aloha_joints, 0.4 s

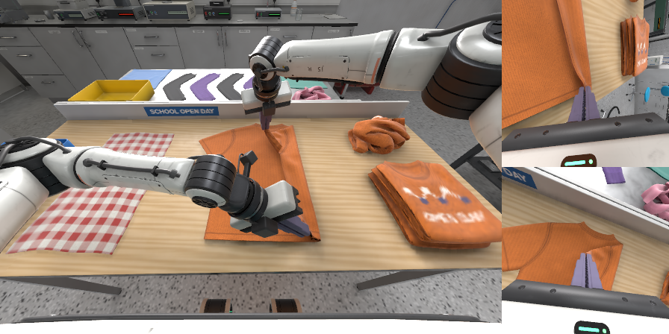R joints 105 7 -110 66 -92 70 -131, 650 -51 80, 42 -6 -91, 16 -98 14, 2. L joints 76 25 -89 127 68 -52 104, 293 -118 41, 0 -67 -74, 0 -74 67, 3. Torso joints 261. Base. Head 0 49. Camera 148 0 427, 66 0 -75, 0 -100 0
[1.328, 0.434, -1.545, 2.210, 1.182, -0.916, 1.821, 0.02, 1.831, 0.130, -1.924, 1.144, -1.606, 1.213, -2.288, 0.02, 0.261, 0.000, 0.000, 0.000, -0.001, 0.851]

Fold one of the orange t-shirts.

[1.229, 0.535, -1.567, 2.240, 1.100, -0.785, 1.754, 0.04, 1.776, 0.067, -1.983, 1.132, -1.674, 1.144, -2.276, 0.03, 0.260, 0.000, 0.000, 0.000, 0.001, 0.851]
